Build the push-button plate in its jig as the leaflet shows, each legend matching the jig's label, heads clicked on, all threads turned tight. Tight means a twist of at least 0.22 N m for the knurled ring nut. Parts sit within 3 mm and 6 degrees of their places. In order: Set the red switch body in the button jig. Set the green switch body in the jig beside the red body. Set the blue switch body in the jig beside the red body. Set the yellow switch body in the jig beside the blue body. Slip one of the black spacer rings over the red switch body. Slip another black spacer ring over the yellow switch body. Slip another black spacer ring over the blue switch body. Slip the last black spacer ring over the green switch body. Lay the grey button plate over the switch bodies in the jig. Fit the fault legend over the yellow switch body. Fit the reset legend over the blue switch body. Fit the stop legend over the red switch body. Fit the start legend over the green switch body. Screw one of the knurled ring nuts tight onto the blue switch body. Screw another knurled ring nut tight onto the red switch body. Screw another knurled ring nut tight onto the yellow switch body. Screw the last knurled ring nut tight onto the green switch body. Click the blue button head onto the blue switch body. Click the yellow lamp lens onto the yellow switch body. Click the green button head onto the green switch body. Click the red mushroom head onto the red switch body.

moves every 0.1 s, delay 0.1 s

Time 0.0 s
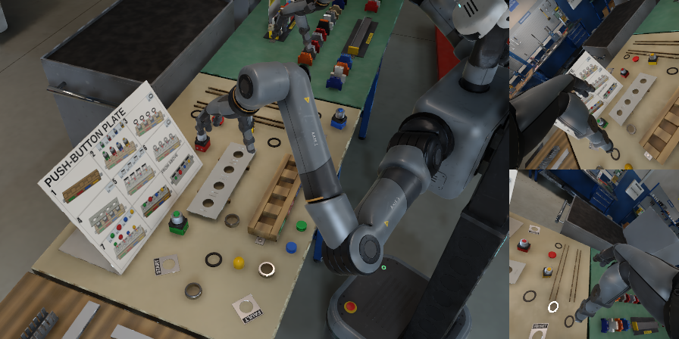C545 R529667549501600500427501568096t517487622i529606624m506607625r482607621e621639578 L488666445500600500574499433096t517513622i529394623m506393625r482393621e547679378

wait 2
Lr501511501
Lr504542495
Lr505563468
Lr504553450
Lr501526456
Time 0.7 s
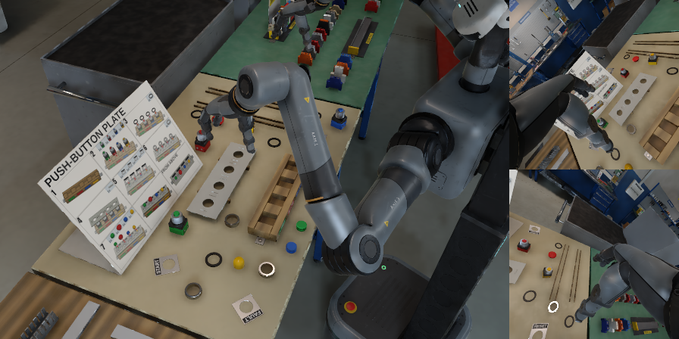C545 R529667549501600500427501568096t517487622i529606624m506607625r482607621e621639578 L488666445500600500574499433096t517513622i529394623m506393625r486435615e547679378

hold
Lr500501493
Lr500499495
Le497504503
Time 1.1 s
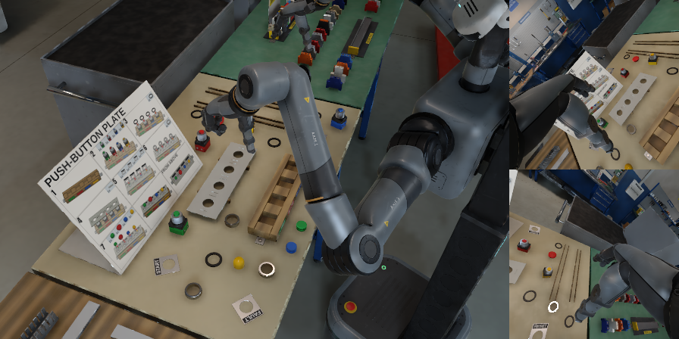C545 R529667549501600500427501568096t517487622i529606624m506607625r482607621e621639578 L488666445500600500574499433096t517513622i529394623m506393625r487461571e547679378

Lr500499497e492510507
Le488514511
Le487516513
Le487515514
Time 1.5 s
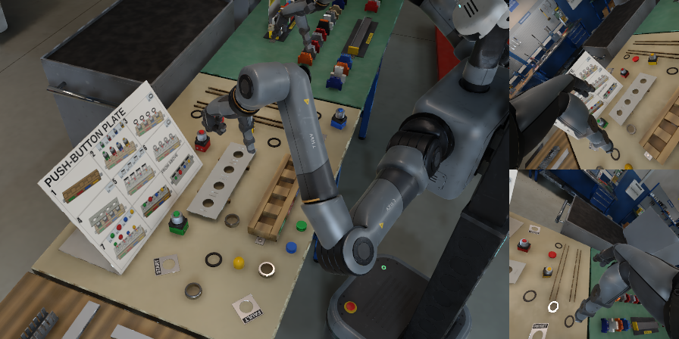C545 R529667549501600500427501568096t517487622i529606624m506607625r482607621e621640578 L488666445500600500574499433096t517513622i529394623m506393625r487460567e544683381

Le487515515
L501499501t500499500i500501500m500501500e487515516
R506502504500501500500 L499503506t500494502i499506501m500507500e493507509
R513505509500504500500 L495508513t500488502i499511501m500512500e501497498
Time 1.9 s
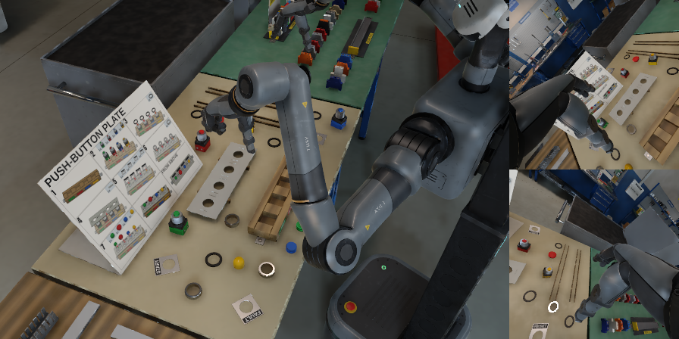C545 R529667549501600500427501568096t517487622i529606624m506607625r482607621e621639578 L488666445500600500574500433096t517513622i529394624m506393625r487460567e539690387

R525509518500507500500 L492516524500498500500t500486502i499514501m500512500e506488491
R535512525500509500500 L489522534t500489500i499512500m500512500e503488494
R543516531500512500500 L486528543500497500500t500491499i499512500m500512500e497487500
R548519535500514500500 L483532549500497500500t500491499i499511500m500512500e491486506
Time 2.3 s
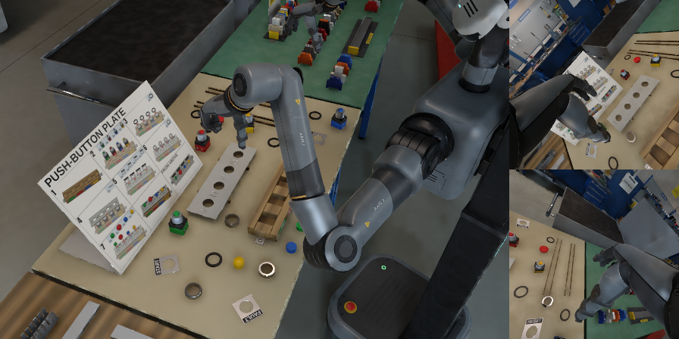C545 R536670554500600500432500573096t517487622i529606623m506607625r482607621e630641584 L485671452501600500575499434077t517500624i528407625m506405625r487460567e539686386

R550520537500514500500 L481534552501497501500t500489500i500505500m500510500e488483509
R551520537499514499500 L482534552501497501500t500495500i500505500m500505500
R549519534499513499500 L483531548501497501500t500496500m500503500
R544517531500512499500 L484528543501497501500t500499500i500501500e485475516
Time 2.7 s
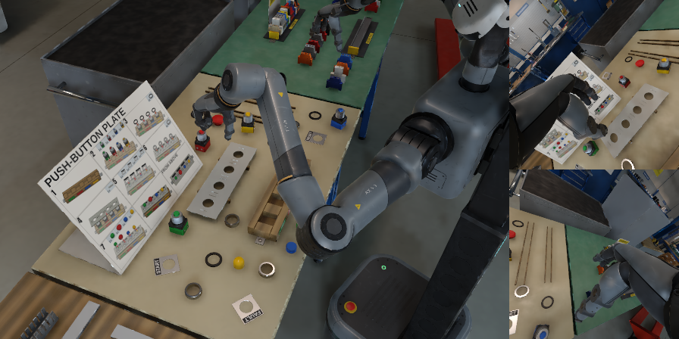C545 R560679571500600500450500586096t517487622i529606623m506607625r482607621e651644591 L477687476501600499578498438053t517488624i527419625m506420625r487460567e534677389

R542516530500512499500 L484528541502497501500t500489499i500505499m500506499r500500498e480497524
R544517532500513499500 L482530544502497501500t500498500i500501500m500501500r500499500e474520535
R547519534500513499500 L481532550501497501500t500492499i500504499m500504499r500500499
R549519536500514500500 L482532553501497501500t500504500i500498500m500497500r500500501
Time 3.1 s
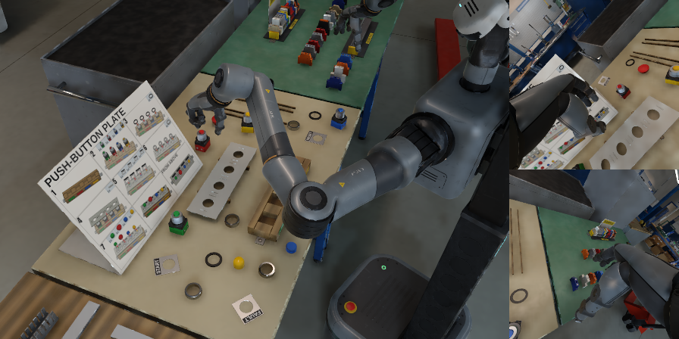C545 R579686585500600499467500594096t517487622i529606623m506607625r482607621e671647591 L469699493501600499581499441042t517482623i526423624m506423624r487460566e526675400

R551520537500514500500 L484532553501497501500
R552520536500514500500 L486530547
R551519536500514499500 L488527538500498501500
R550518535501514499500 L491521524
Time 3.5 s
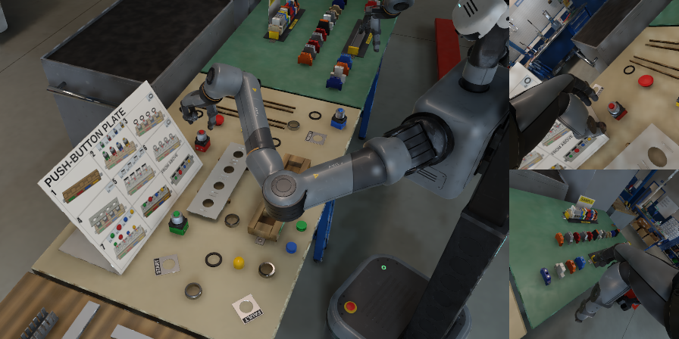C545 R598694598499600499484501599096t517487622i529606623m506607625r482607621e694647583 L463712512501600500583499445046t517484623i526422624m506421624r487460566e517687420

R549519534501514500500 L495515513501499501500
R546517531500513500500 L498509505
R539514527500510500500 L500503501
R528511520500506499500
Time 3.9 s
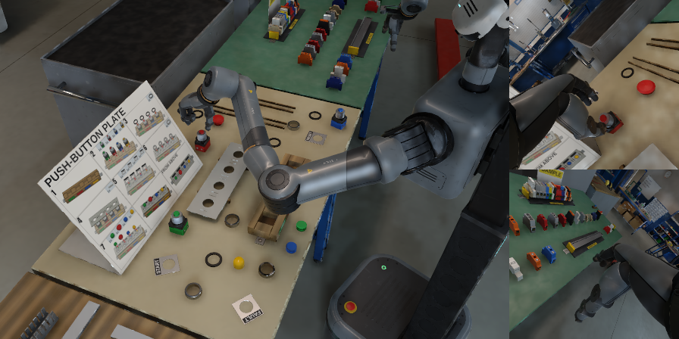C545 R621703615500600500507500600096t517487622i529606623m506607625r482607621e707645571 L459720522500600500584499446048t517485623i526421624m506421624r487460567e516691428

R518507513500503499500
R507503506
hold
R500500499 L500500500
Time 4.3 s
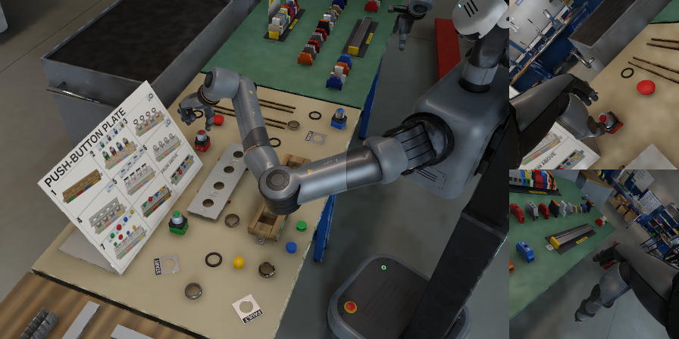C545 R630706621500600499513501599096t517487622i529606623m506607625r482607621e710644567 L459720522500600500584500446048t517485623i526421624m506421624r487460567e516691427

hold
L500501500
L500503500
L500505499
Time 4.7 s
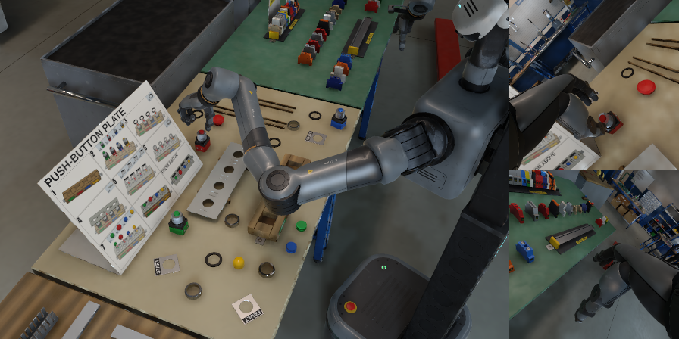C545 R630706621500600500513500599096t517487622i529606623m506607625r482607621e710644567 L459721522500600500584500446048t517485623i526421624m506421624r487460567e516691427

L500505499
L500505499
L500505499
L500506499
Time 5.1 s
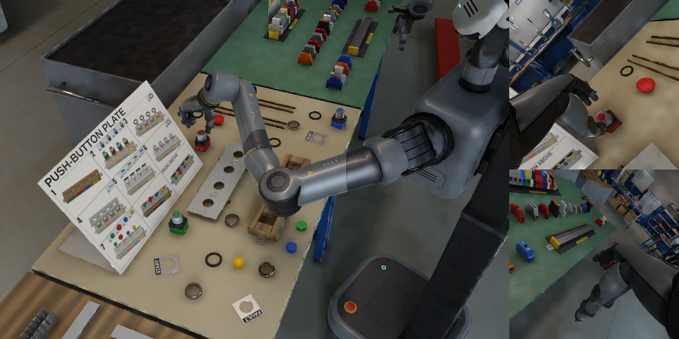C545 R630706621500600500513500599096t517487622i529606623m506607625r482607621e710644567 L459723521500600500584500446048t517485623i526421624m506421624r487460567e517692427

L500506499500499500500
L500506499
L500506499
L500506499
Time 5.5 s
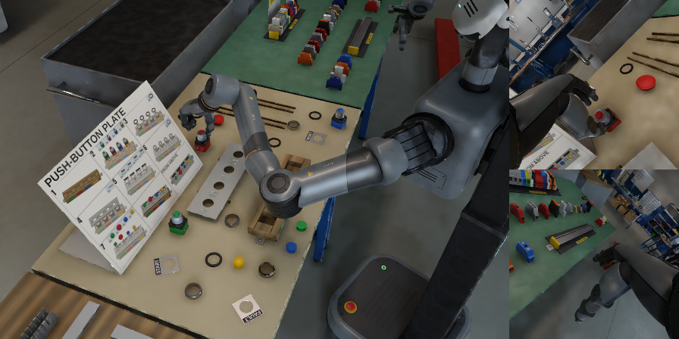C545 R630706621500600500513500599096t517487622i529606623m506607625r482607621e710644567 L459726521500600500585500447048t517485623i526421624m506421624r487460567e517693427

L500505499
L500505499
L500506500
L500506500
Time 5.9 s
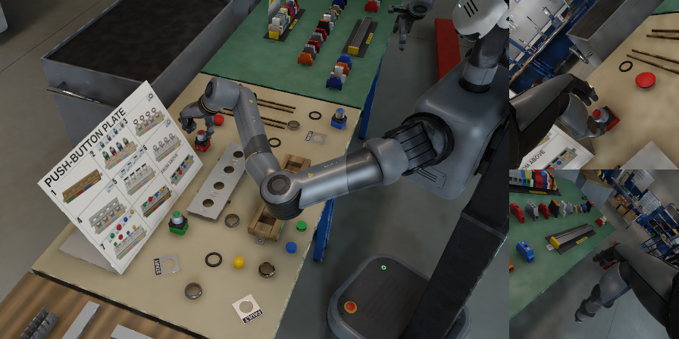C545 R630706621500600500513500599096t517487622i529606623m506607625r482607621e710644567 L459728521500600500585500447048t517485623i526421624m506421624r487460567e518694426

L500505500
L500505500
L500506500
L500505500
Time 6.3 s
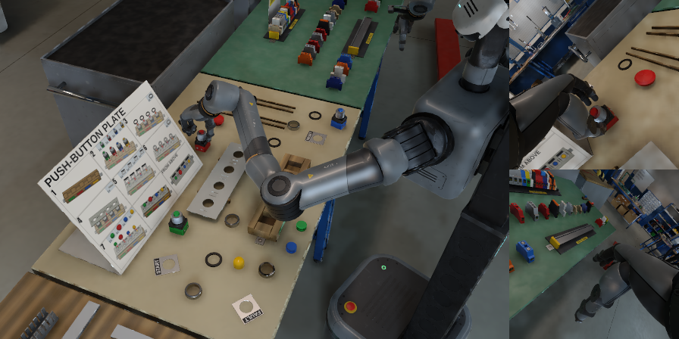C545 R630706621500600500513500599096t517487622i529606623m506607625r482607621e710644567 L459730521500600500585500447048t517485623i526421624m506421624r487460567e518695426

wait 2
Lt500499500
Lt500495500i500505500m500504500
hold
Lt500495500m500504500
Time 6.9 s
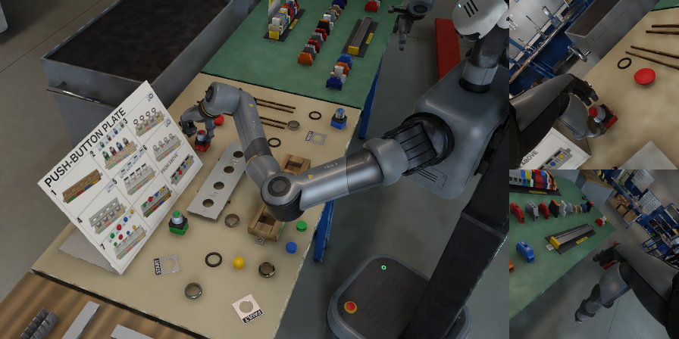C545 R630706621500600500513500599096t517487622i529606623m506607625r482607621e710644567 L459731521500600500585500447046t517484623i526422624m506421624r487460567e518695426

Lt500496500i500504500m500504500
Li500504500m500504500
Lt500497500m500504500
Lt500497500i500504500m500504500
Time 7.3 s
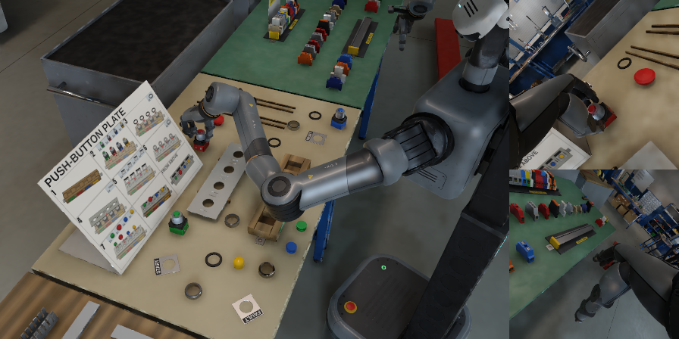C545 R630706621500600500513500599096t517487622i529606623m506607625r482607621e710644567 L459731521500600500585500447037t517480623i526427624m506426624r487460567e518695426

Lt500497500i500504500m500504500
Lt500501500i500499500m500504500
Lm500504500
Lm500504500
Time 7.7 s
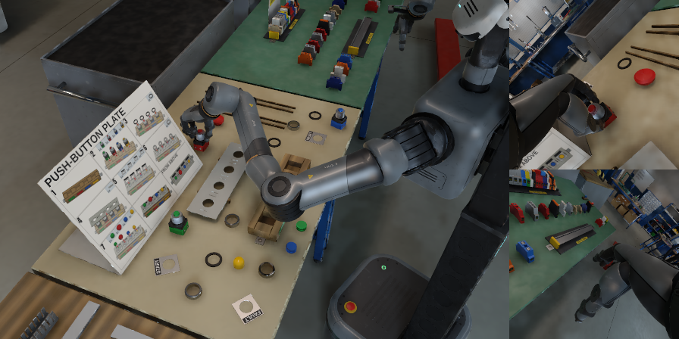C545 R630706621500600500513500599096t517487622i529606623m506607625r482607621e710644567 L459731521500600500585500447031t517478623i526430625m506432624r487460567e518695426

Lm500504500
Lt500494499i500503499m500501499
Lt500492499i500503500r500500498
Li500503500m500501499r500500497
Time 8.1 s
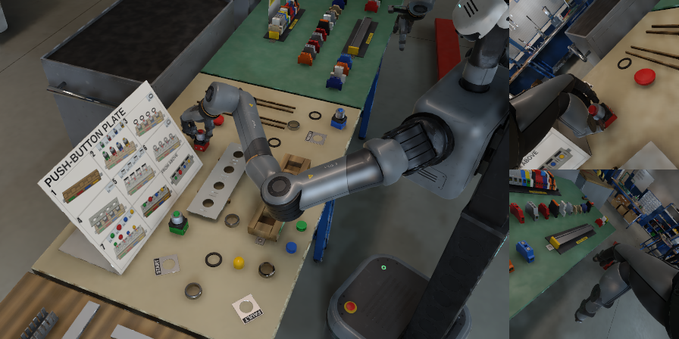C545 R630706621500600500513500599096t517487622i529606623m506607625r482607621e710644567 L459731521500600500585500447030t517478623i526430624m506434624r487460567e518695426

hold
Lt501494499i500503499m500504499r500500497
Lt501493499r500500497
Lt501492499i500504500m500505499
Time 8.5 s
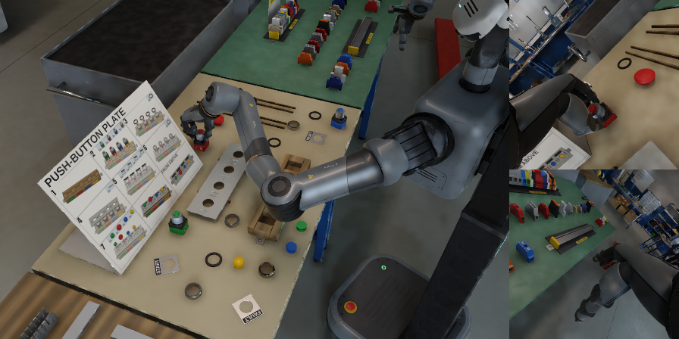C545 R630706621500600500513500599096t517487622i529606623m506607625r482607621e710644567 L459731521500600500585500447026t517475623i525432624m506434624r487460563e518695426

Lt501491498i500503500r500499498
Lt501489498i500504500m500507498
Lt501488498i500505499m500508498
Lt501487497i500506499m500509497
Lt501485497i499507499m500510497
Lt501484496m500511496
Lt502482495i499507498r500500499
Lt502481495i499508498m500512496
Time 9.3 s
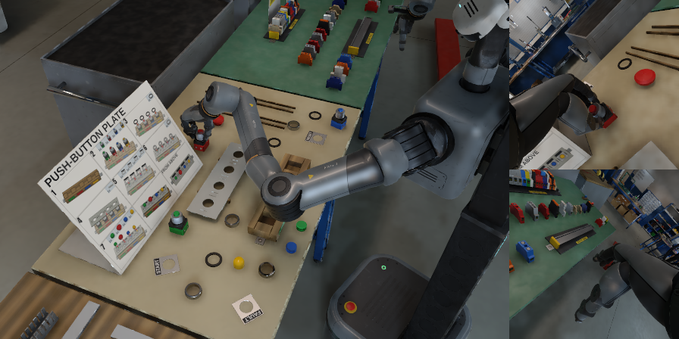C545 R630706621500600500513500599096t517487622i529606623m506607625r482607621e710644567 L459731521500600500585500447024t517474623i525434624m506434625r487459560e518695426

Lt502480494i499509497m500513495
L500501500
L500500500t502478493i499510497m500514494r500499499
L500497500
L500492500t503476493m500515494r500499499
L501485499t502480495i499509498m500513495r500500498
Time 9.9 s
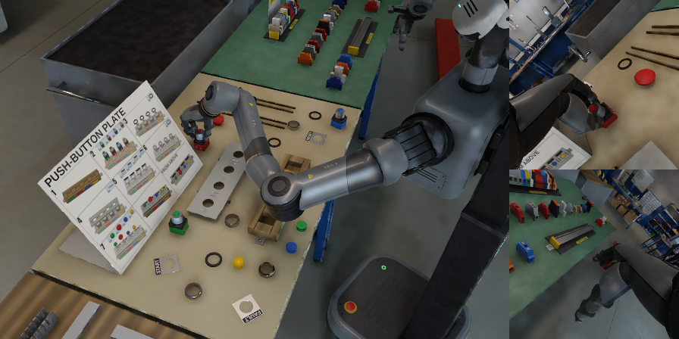C545 R630706621500600500513500599096t517487622i529606623m506607625r482607621e710644567 L459730521500600500585500447023t516473623i525434624m506434625r487458559e518695426

L502480498r500500498
L510478488500508500500m500514494e501487482
L523479475500520500500t503478493i499511497m500515493r500499499e506479461
L534485461500529500500t503475491i499512496m500517492
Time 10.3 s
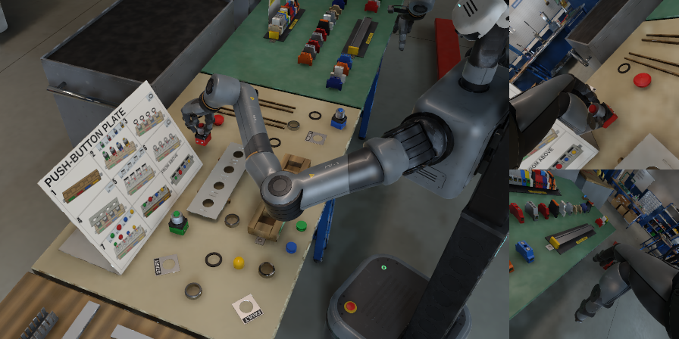C545 R630707621500600499513500599096t517487622i529606623m506607625r482607621e710644567 L462722518500600500580500440023t516473624i525434625m506434626r486458557e518692423

L542492452500534500500t504472490i499514496m500518492
L541497455500532500500
L535499464500527499500
L530500469500524499500m500518491
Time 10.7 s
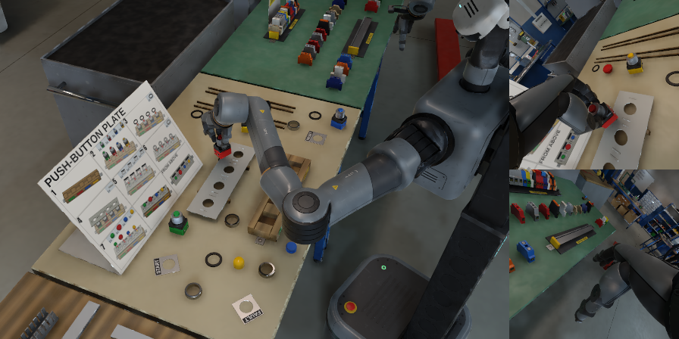C545 R630706621500600500513500599096t517487622i529606623m506607625r482607621e710644567 L479719499499600500545501411022t516473623i525434625m506434626r486457556e527679399

L530500471500523499500e523485474
Re501503501 L532499469499525499500e522520477
L533499464499526499500
L536499459500529499500
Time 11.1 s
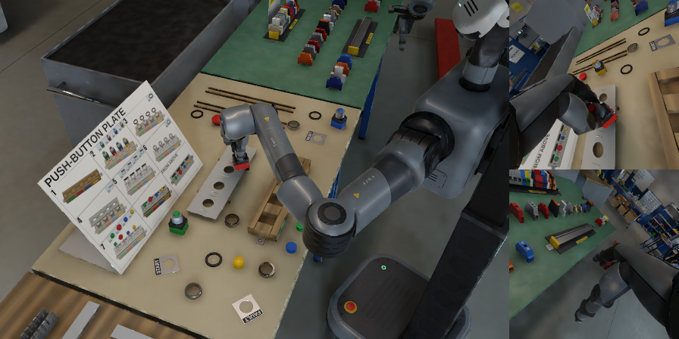C545 R630707621500600499513501599096t517487622i529606623m506607625r482607621e710644567 L492719487499600500511500401022t516473623i525434625m506434626r486457556e536674387

L541499454500534500500
L542500455499534500500
L538501459499530499500
L529503468499523499500
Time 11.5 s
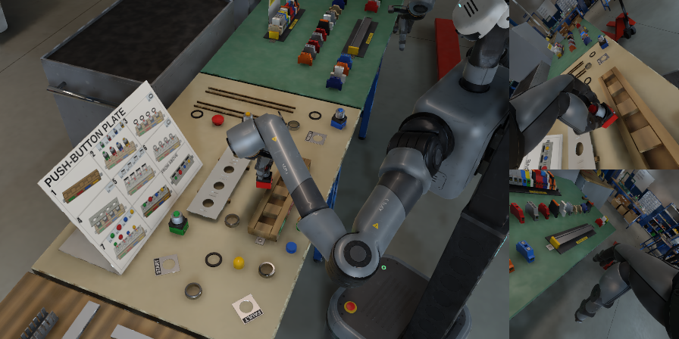C545 R630706621500600500513500599096t517487622i529606623m506607625r482607621e711644567 L509718468499600500465500406022t516473623i525434625m506434626r486457556e549689379

L518506480499514499500
L509507490499507499500
L503505496
hold
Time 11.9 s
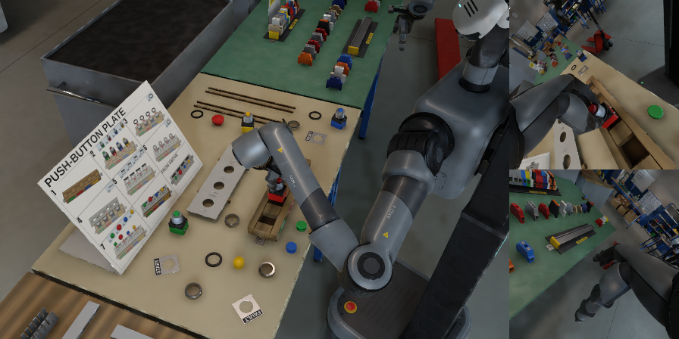C545 R630706621500600500513500599096t517487622i529606623m506607625r482607621e711644567 L516720461499600500449500414022t516473623i525434625m506434626r486457556e555694377

hold
L500500500
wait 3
L500501500500502500500
L500502500500504500500
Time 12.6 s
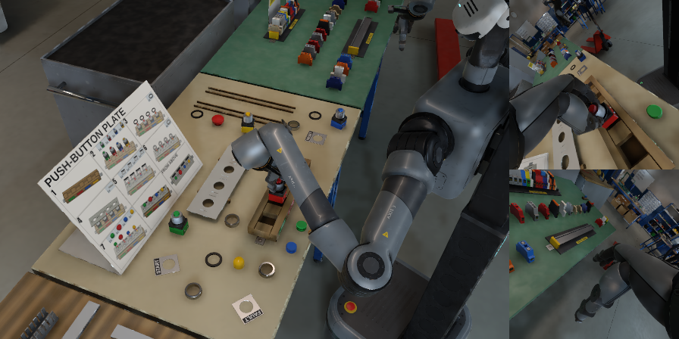C545 R630706621500600500513500599096t517487622i529606623m506607625r482607621e711644567 L516721461500600500448500415022t516473623i525434625m506434626r486457556e555694377

L500504500501504500500e498497500
L500505500
L500505500
L500505500
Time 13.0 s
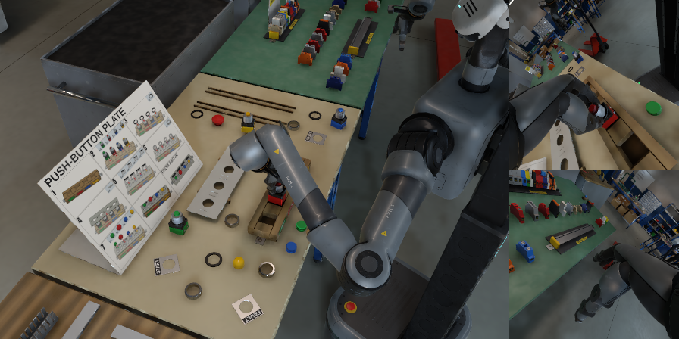C545 R630706621500600500513500599096t517487622i529606623m506607625r482607621e711645567 L516723460500600500444500417022t516473623i525434625m506434626r486457556e555694377

L500506501
L500507501
L500506501
L501505500
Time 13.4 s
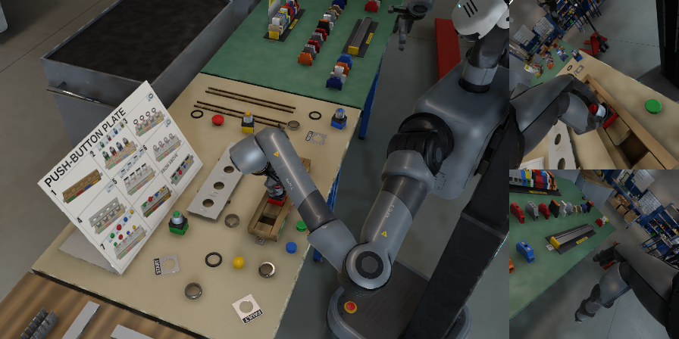C545 R630706621500600500513500599096t517487622i529606623m506607625r482607621e711645567 L516726461500600500445500417022t517473623i525434625m506435625r486457556e555694377

L501505500
L501505500
L501505500
L500504501
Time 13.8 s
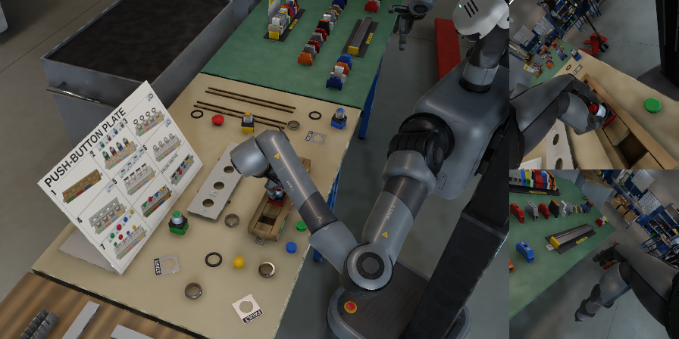C545 R630706621500600500513500599096t517487622i529606623m506607625r482607621e711644567 L516727460500600501445500417022t518473624i525434625m506435625r486457556e556695376

L499500501
hold
hold
hold
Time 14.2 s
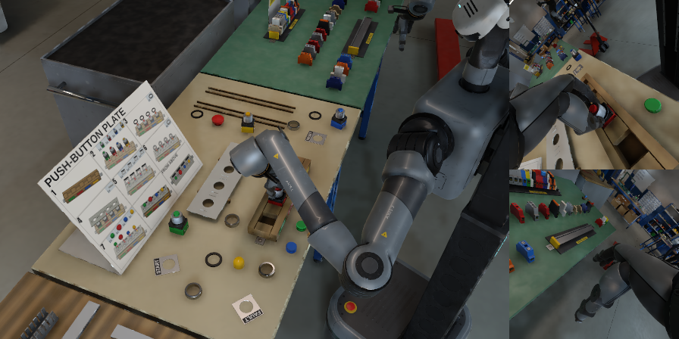C545 R630706621500600500513500599096t517487622i529606623m506607625r482607621e711645567 L516727460500600501444500417022t518473624i525434625m506435625r486457556e555695377

hold
L500500500
Lt501484496i499507498m500510496
Lt500499500i500501500m500501500
L501499501t500501500i500499500m500499500
Lt500502500i500499500m500498500
L500498500t500501500i500498500m500497500
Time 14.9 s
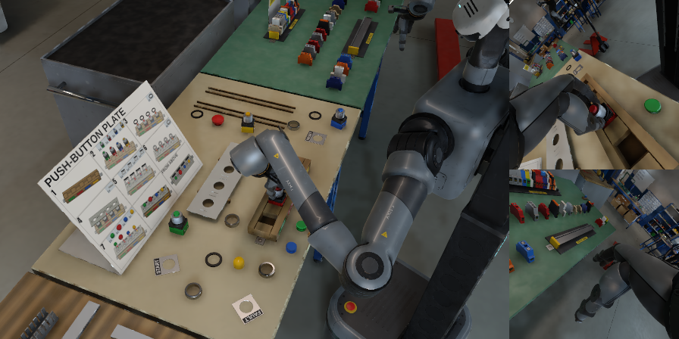C545 R630706621500600500513500599096t517487622i529606623m506607625r482607621e711645567 L516727461500600501444500417025t518476624i525433625m506435625r486457556e555695377

L500496500t500502500i500497500m500496500
L500492500t500507500i501492500m500492500r500501503
L500486500t500512499i501489499m500488499r500501505
L495479499t499509500i501491500r500501505
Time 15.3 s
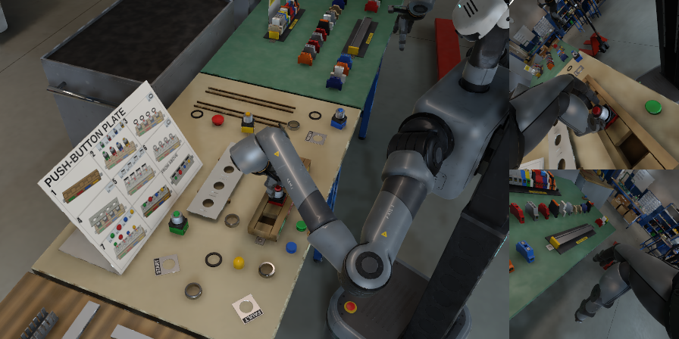C545 R630706621500600500513500599096t517487622i529606623m506607625r482607621e711645567 L516724461500600501444501417036t518480624i526428625m506428625r486457558e555695377

L484472496499498500500t499504500m500495500r500501505
L470474491499496500500i500499500r500501505
L457486487500496500500t500499500r500501504e483485507
L448498485500496500500t500499500r500501503e481484509
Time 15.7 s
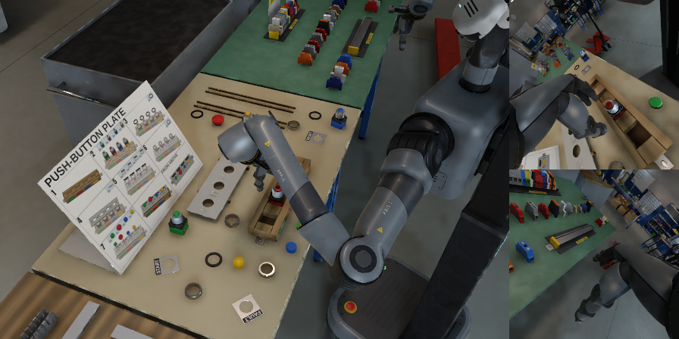C545 R630706621500600500513500599096t517487622i529606623m506607625r482607621e711645567 L507714458500600500447500415049t517486624i526421625m506421625r487459564e550691378

L444504484500495500500e479484512
L444507484500495500500
L445507484499495500500
L444507484499495501500
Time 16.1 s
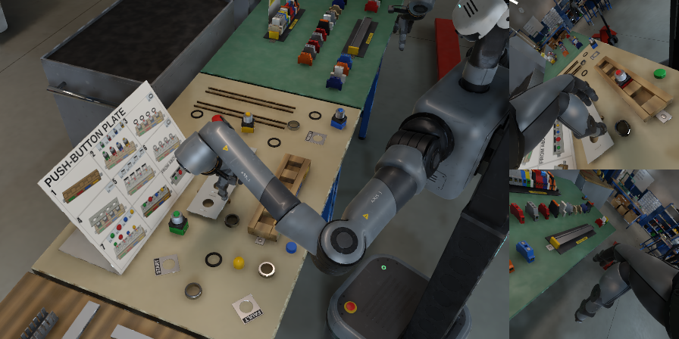C545 R630706621500600500513500599096t517487622i529606623m506607625r482607621e711644567 L486715452501600500452501412048t517486624i526421625m506421625r487460566e542685383

L444507484500496501500
L447507485500496501500
L452508487499496502500
L462509490499497502500
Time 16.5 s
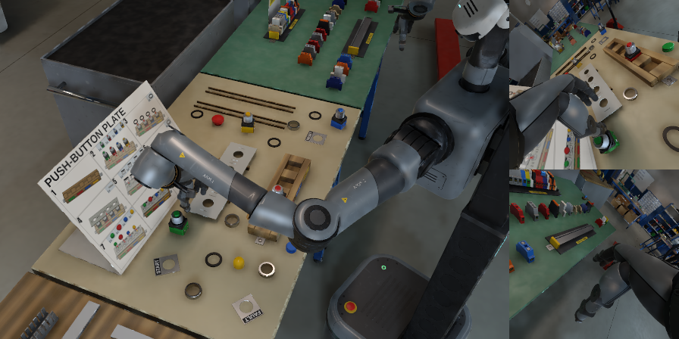C545 R630706621500600500513500599096t517487622i529606623m506607625r482607621e711645567 L460718444501600500459501409048t517486624i526421625m506421625r487460566e530682395

L477509494499498501500
L489508498
L496506499
hold
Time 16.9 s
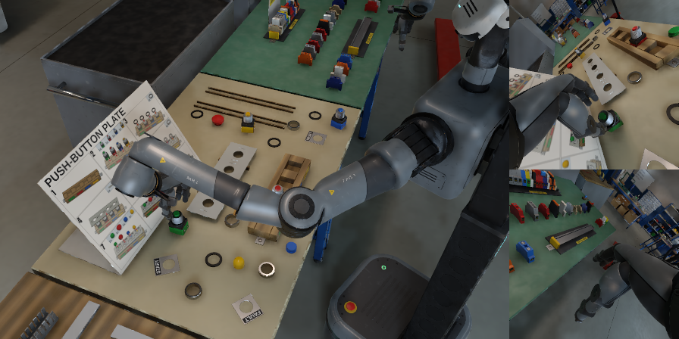C545 R630706621500600500513500599096t517487622i529606623m506607625r482607621e711645567 L452722441501600500462500408048t517486624i526421625m506421625r487460566e524683404

hold
hold
hold
L501502500
L501505500
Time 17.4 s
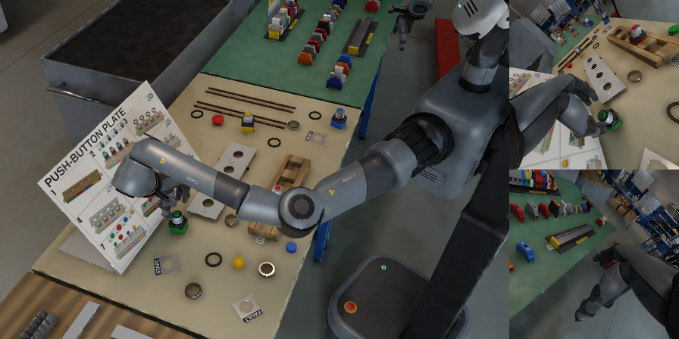C545 R630706621500600500513500599096t517487622i529606623m506607625r482607621e711645567 L451722441500600500462500408048t517486624i526421625m506421625r487460566e524684405

L501506500
L500506500
L500506500
L501506500
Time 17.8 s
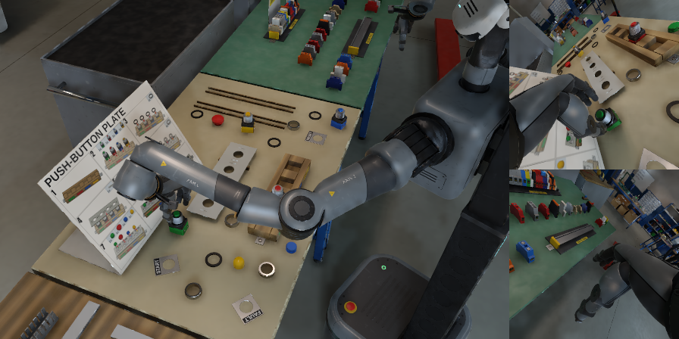C545 R630706621500600500513500599096t517487622i529606623m506607625r482607621e711645567 L452725441500600500461500408048t517486624i526421625m506421625r487460566e524684404

L501505499
L500505499
L500506500
L500506501
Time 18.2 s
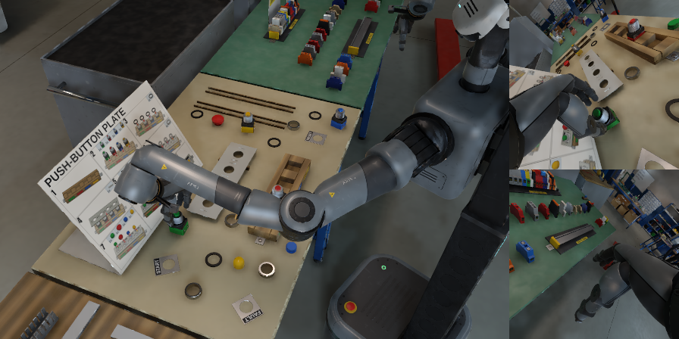C545 R630706621500600500513500599096t517487622i529606623m506607625r482607621e711645567 L452727441500600500462500408048t517486624i526421625m506421625r487460566e524685404

L500506500
L500506500
L501506500
L500505500
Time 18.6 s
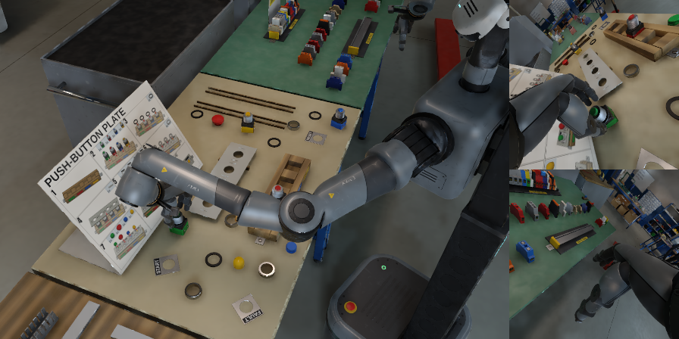C545 R630706621500600500513500599096t517487622i529606623m506607625r482607621e711645567 L452730441500600500461500408048t517486624i526421625m506421625r487460566e524687404

L500503500
hold
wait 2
Lt500495500i500505500m500506500
hold
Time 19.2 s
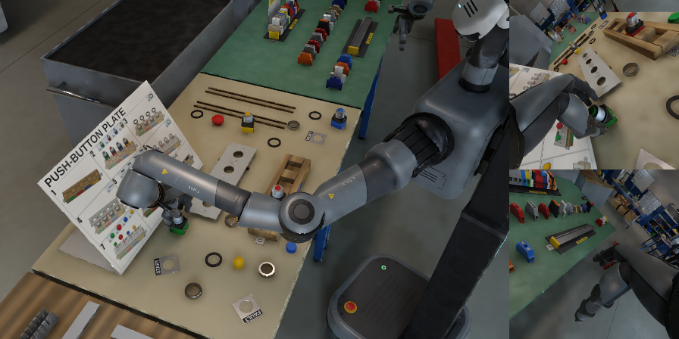C545 R630706621500600500513500599096t517487622i529606623m506607625r482607621e711645567 L452731441500600500462500408048t517486624i526421625m506421625r487460566e524687404

Lt500495500i500505500m500506500
Lt500495500i500505500m500506500
Lt500496500i500505500m500506500
Lt500495500i500505500m500506500
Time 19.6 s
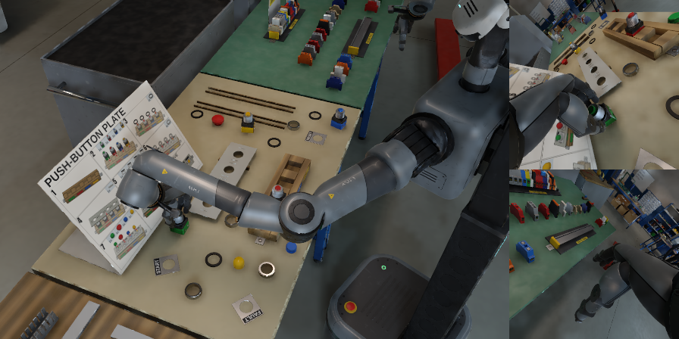C545 R630706621500600500513500599096t517487622i529606623m506607625r482607621e711645567 L452731441500600499462500408037t517481624i526427625m506428625r487460566e524687404

Lt500495500i500505500m500506500
Lt500495499i500502500m500503499
Lt501493498i500502499m500503498r500500499
Lt501491498i500504499m500505498r500500498
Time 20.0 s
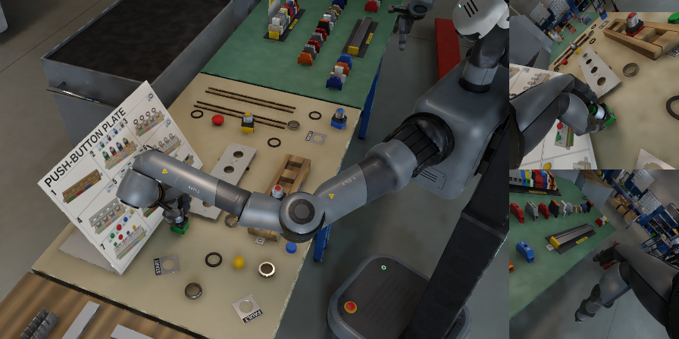C545 R630706621500600500513500599096t517487622i529606623m506607625r482607621e711645567 L452731441500600500462500408030t517478624i526431625m506433626r487460566e524687404

hold
Lt500493499m500505499r500500498
Lt500492499i500503500m500506499
Lt500491498m500506498r500499498
Lt501490498i500504499m500507497
Lt501488498i500504499m500508497r500499498
Lt501487497i500505499
hold
Lt501485497i500505499m500510497r500500499
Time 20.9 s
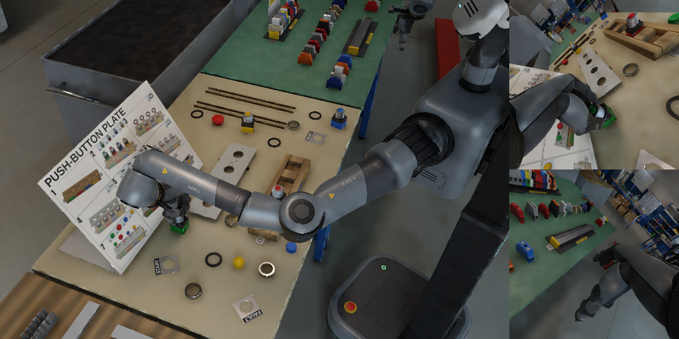C545 R630706621500600500513500599096t517487622i529606623m506607625r482607621e711645567 L452731441500600500462500408024t517475623i525435624m506434625r487459562e524687404

Lt501484496i500506499m500511496
L500502500500501500500
Lt502482495i500507498m500512495r500500499
L500502500500500500500
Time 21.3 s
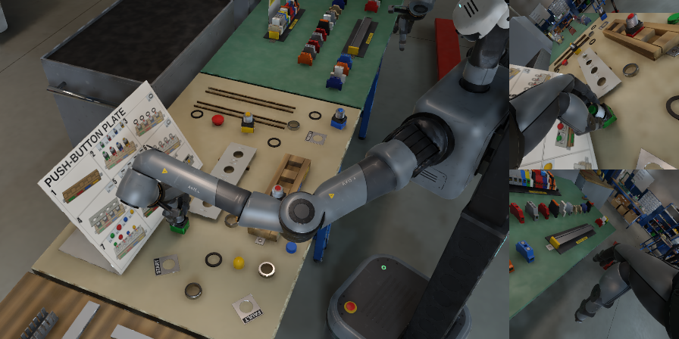C545 R630706621500600500513500599096t517487622i529606623m506607625r482607621e711645567 L452731441500600500461500408024t517474623i525435625m506434625r487459561e524687404

Lt502480495m500513495r500500498
Lt502479494i499508498m500514494
L500501499
L500500499t502477493i499509498m500515494
L500497500
L500493500t502478493r500499498
